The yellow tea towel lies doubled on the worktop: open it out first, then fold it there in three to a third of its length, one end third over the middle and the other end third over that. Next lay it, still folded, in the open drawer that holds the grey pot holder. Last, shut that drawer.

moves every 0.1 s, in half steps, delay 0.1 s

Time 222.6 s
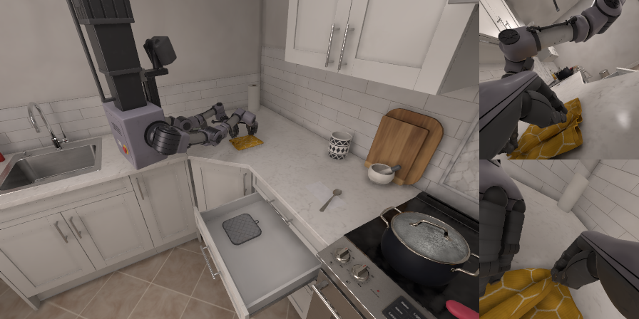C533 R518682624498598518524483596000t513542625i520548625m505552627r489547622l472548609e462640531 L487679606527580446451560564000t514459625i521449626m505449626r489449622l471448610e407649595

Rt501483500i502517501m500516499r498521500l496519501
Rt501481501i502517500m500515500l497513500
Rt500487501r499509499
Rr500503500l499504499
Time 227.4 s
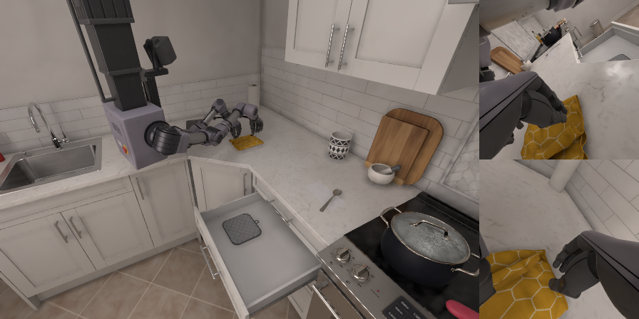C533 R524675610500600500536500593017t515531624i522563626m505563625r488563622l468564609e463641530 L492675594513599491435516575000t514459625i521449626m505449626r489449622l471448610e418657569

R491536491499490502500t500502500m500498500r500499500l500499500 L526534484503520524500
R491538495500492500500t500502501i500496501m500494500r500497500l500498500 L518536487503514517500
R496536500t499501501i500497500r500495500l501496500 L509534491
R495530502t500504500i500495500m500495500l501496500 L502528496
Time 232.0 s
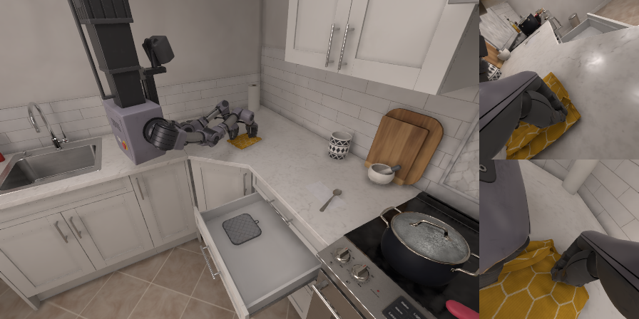C533 R517685619500600500530500595000t514543625i521550625m505548626r489547622l472548609e457645538 L484685612500600500442500581000t513457624i521451625m505450626r489453622l472452610e413654583

L489500512
hold
hold
hold
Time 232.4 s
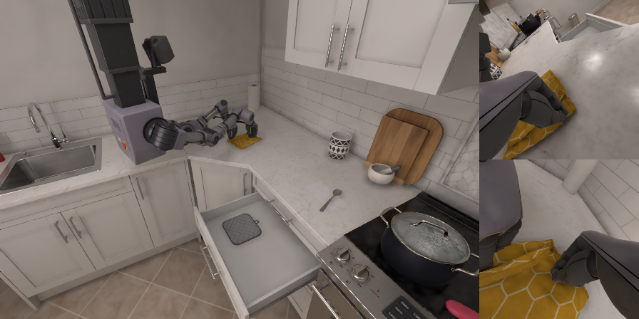C533 R517685619500600500530500595000t514543625i521550625m505548626r489547622l472548609e457645538 L481685614500600500442500581000t513457624i521451625m505450626r489453622l472452610e412654585

hold
hold
hold
hold
hold
hold
hold
hold
hold
L499500502
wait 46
L502488501t504480492i499512495m500506497l500499500
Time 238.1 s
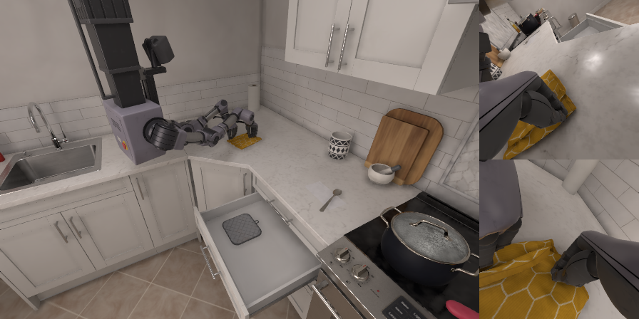C533 R517685619500600500530500595000t514543625i521550625m505548626r489547622l472548609e457645538 L481685614500600500442500581000t513457624i521451625m505450626r489453622l472452610e412654585

R500502500 L502476501t504486495i499507497m500504497r500499500l500498500
R500504500 L506466501t503498499i500499500m500498499r499494500l499494500
L506464501t502499500m500500499r500496500l499495500
R500504500 L513474502502498501500t502502500i500495501m500497500r500495500l499495500
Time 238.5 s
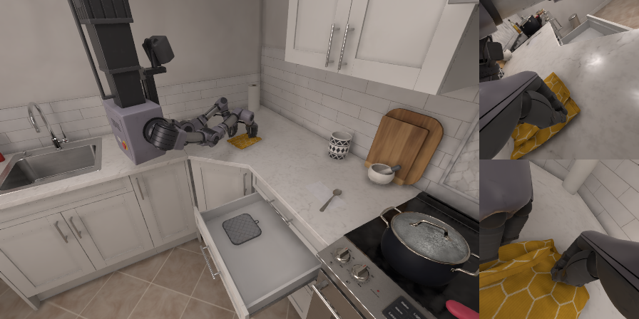C533 R517686619500600500530500595000t514543625i521550625m505548626r489547622l472548609e457646538 L482680615500600500442500581000t513459625i521451625m505449625r489450622l471448610e413652585

L517488502t502499500i501494502m500499500r500499500l500499500
R500504500 L521496502500496500500t502502499i501493501m500497500r500496500l499497500
L521498502t501498499i500497500m500500499r500500499l500501500
L521498502501496498500t500502499i501494500m500497500r500497500l499498500
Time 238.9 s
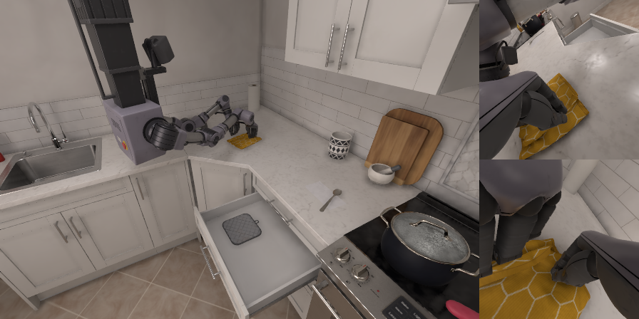C533 R517687619500600500530500595000t514543625i521550625m505548626r489547622l472548609e457646538 L486678615500600500440500580000t515461625i521448626m505447625r489446621l470445610e416647587

L521498502501496498500t500499500i500497500m500499500r500500501l500500499
L521498502500496500500t500503500i500495500m500496501r500496500l499496500
L521498502500496500500t501500500i500497499m500499500r500499500l500499500
L517498502t501504500i501493500m500497500r500496500l499497500
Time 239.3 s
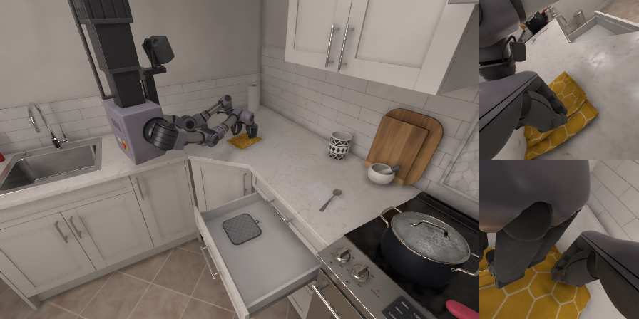C533 R517687619500600500530500595000t514543625i521550625m505548626r489547622l472548609e457646538 L490677616500600500438500579001t515462624i521448626m505444625r488444622l470443609e417644587

L513500500t500506500i501492499m500494500r499494500l499494500
L506500501500498500500t500509500i501489500m500491500r499491500l499493500
Lt500511500i501489500m500490500r499490500l498492500
Lt500511500i501488500m500489500r499490500l498491500
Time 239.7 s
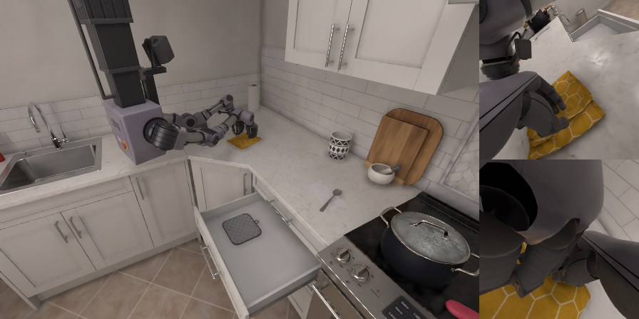C533 R517687619500600500530500595000t514543625i521550625m505548626r489547622l472548609e457646538 L492677616500600500437500578017t515469624i522437625m505437625r488436622l468436609e418641588

Lt500511500i501489500m500489500r499490500l498489500
L500508500t500511500i501489500m500489500r499489500l498489500
L500516500t500511500i501489500m500489500r499489500l498491500
L498524499t500509500i501491500m500492500r499491500l498492500
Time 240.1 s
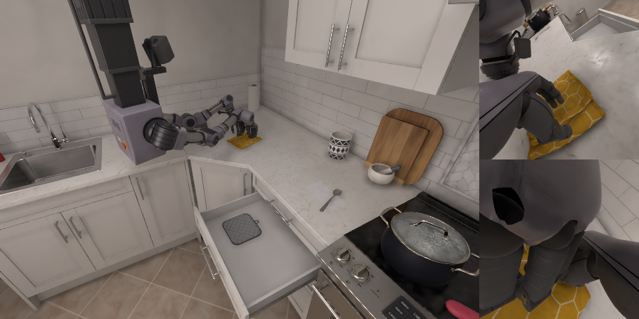C533 R517687619500600500530500595000t514543625i521550625m505548626r489547622l472548609e457646538 L493678616500600500437500577046t515483625i523423625m505422625r486422622l466423609e418641588

L498526499m500495500l499494500
L500522500i500498500r500498500
L502514501
L500506500
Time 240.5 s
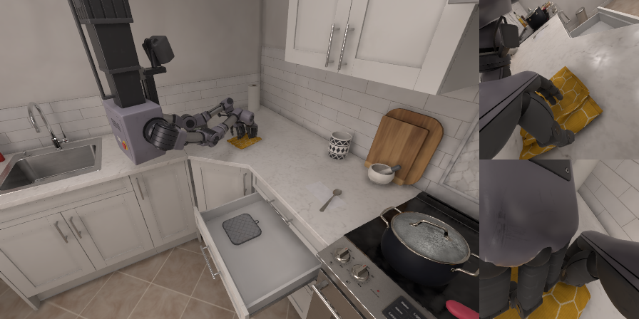C533 R517687619500600500530500595000t514543625i521550625m505548626r489547622l472548609e457646538 L492683616500600500437500577060t515490625i524416626m505416625r486415622l464415609e418642588

L500502500
hold
hold
R500502500 L499506502
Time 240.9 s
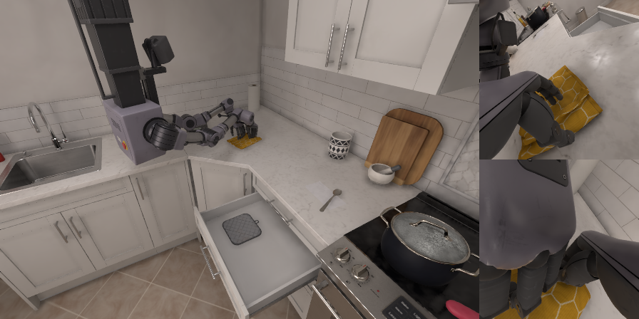C533 R517687619500600500530500595000t514543625i521550625m505548626r489547622l472548609e457646538 L492683616500600500437500577060t515490624i524416626m505416625r486415622l464415609e418642588

R500504500 L496512503
L495516506
L494512508
L489508512
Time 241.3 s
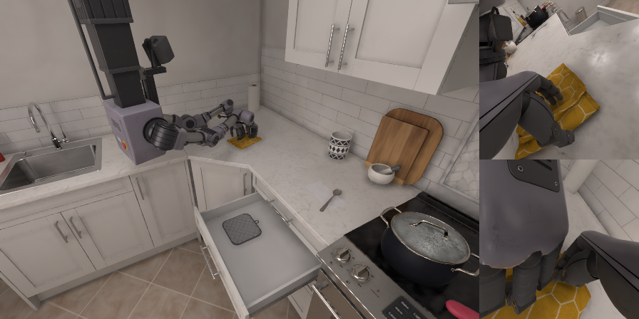C533 R517687619500600500530500595000t514543625i521550625m505548626r489547622l472548609e457646538 L492686617500600500437500578060t515490624i524416626m505416625r486415622l464415609e417643588

L486504515
L486500518
L486500518
L485500517
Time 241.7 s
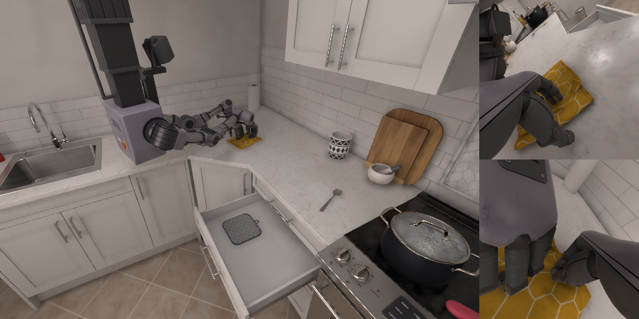C533 R517687619500600500530500595000t514543625i521550625m505548626r489547622l472548609e457646538 L489686620500600500437500577060t515490624i524416626m505416625r486415622l464415609e416644589

L485500517
L485500517
L486498518
L487498516
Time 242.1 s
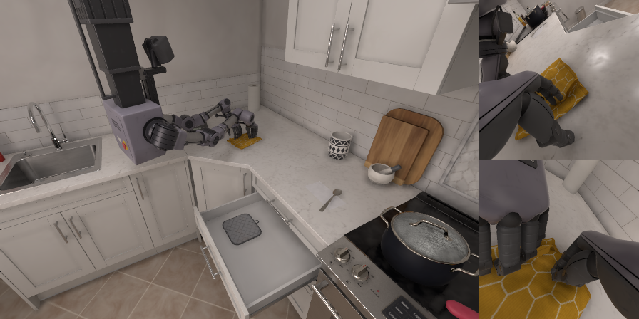C533 R517687619500600500530500595000t514543625i521550625m505548625r489547622l472548609e457646538 L486686623500600500437500577060t515490624i524416626m505416625r486415622l464415609e414645592

L486498515
L485498517
L486498515
L489496512
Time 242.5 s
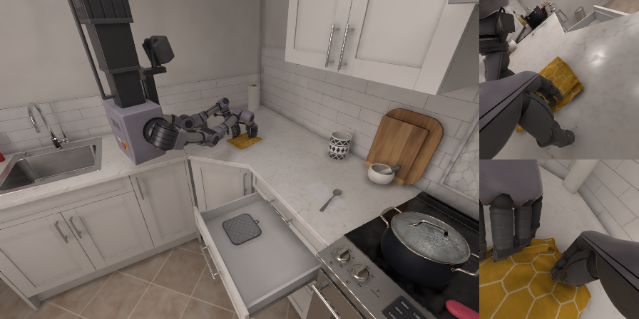C533 R517687619500600500530500595000t514543625i521550625m505547625r489547622l472548609e457646538 L483685627500600500437500578060t515490624i524416626m505416625r486415622l464415609e412645594

L493498510
hold
hold
hold
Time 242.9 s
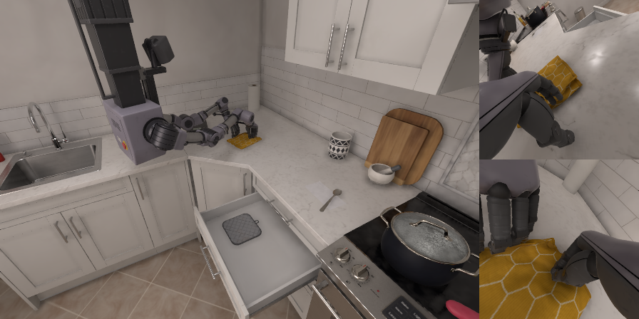C533 R517687619500600500530500595000t514543625i521550625m505547625r489547622l472548609e457646538 L482685628500600500437500578060t515490624i524416626m505416625r486415622l464415609e412645595

L495498506
R500498500 L490494511t500499500i500501500m500501500r500501500l500501500
R500484500t503516494i499492497m500497498r500502500l499503500 L488480514
R502466501t502508497i500495498m500499499l500502500 L490466511t500498500i500501500m500502500r500502500l500501500
R504450505t501498499i500503500m500505500r499506500l499504500 L494454499499500497500t500498500m500501500r500504500l501503500
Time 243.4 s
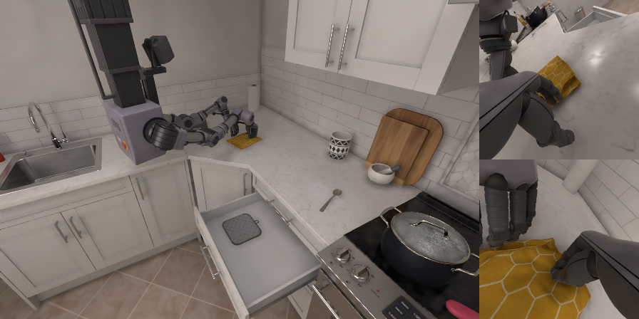C533 R517686619500600500530500595000t514543625i521550626m505548626r489548622l472549609e457645538 L480684630500600500437500577058t515490624i524416626m505416625r486416622l464416609e411645596

R504448506502500501500t501501500i500499500m500502500r500502500l500502500 L497454483498498495500t500493500i500504500m500502500r500505500l501505500
R503458508505502503500t500499499i501506501m500505500r500504500l499504500 L501466453496496489500t500498500i500503500m500503500r500502500l500502500
R502474510507502504500t501502499i500505501m500501500r500501500l500502500 L502480425493494483500t500496500i500505500m500505500r500503500l501503500
R501482512507502504500t501498499i500504500m500504500r500504500l499505500 L504490408492494480500t500497500i500505500m500505500r500504500l501503500
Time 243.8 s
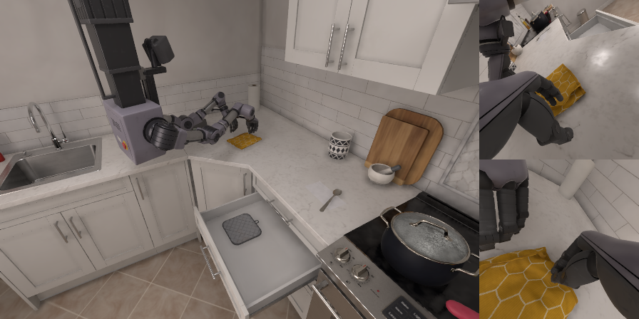C533 R518676621499600502531499595000t514540625i521552626m505551625r489552622l471553609e458642539 L480675627504600500436503577051t515485625i524419626m505419625r486420622l465420609e410649594

R500484513507502504500t500499500i500500499m500501500r500501500l500502500 L503490410493494478500t500498500i500501500m500501500r500505500l501504500
R501486512505502503500t500496500i500502499m500504500r500504500l499504500 L505492428495496484500t500491499i500504500m500502500
R500488509505500503500t500493500i501506500m500507500r499506500l499506500 L504494448495498488500t500498500m500503500
Rt500490500i501509500m500510500r499509500l499507500 L502498474t500496499i500504499
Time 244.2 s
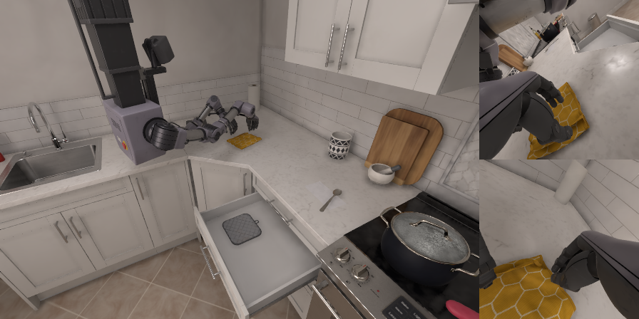C533 R518673623497600507532495595002t515538624i521556625m505555625r488556622l470557609e459639539 L481672608519598495434516573040t515479624i523424626m505423625r487425622l466424609e408663578

Rt500489500i501511500m500511500r499509500l498508500 Lt500502500i500501500
Rt500489500i501511500m500511500r499510500l498509500 L500500500500500500500
Rt500489500i501511500m500510500r499510500l498510500
Rr499508500l498508500
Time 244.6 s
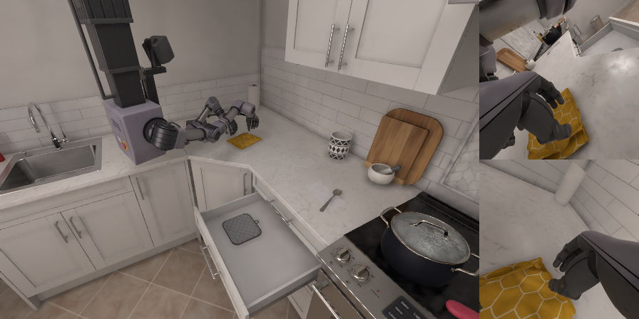C533 R518672624496600508532494595026t515527624i522567625m505568625r487567622l468567609e459640539 L481672606521598495434518573039t515480624i523426625m505425625r487425622l466424609e408664578

Rt500496500
hold
B502507500
B505519500
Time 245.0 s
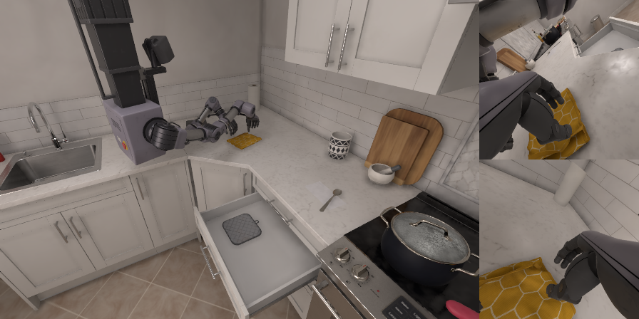C533 R518672624496600508532494595040t515519624i523574625m505574625r487575622l466575609e459640539 L481672606521598495434518573040t515480624i523426626m505425625r487425622l466424609e408664578

B507527500
B506523500
hold
hold
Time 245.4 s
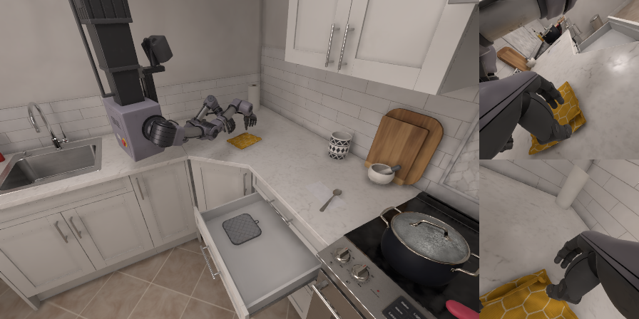C533 R513672633496600508532494595040t515519624i523574625m505574625r487575622l466575609e455640547 L477672615521598495434518573040t515480624i523426626m505425625r487425622l466424609e404664586

hold
hold
hold
hold
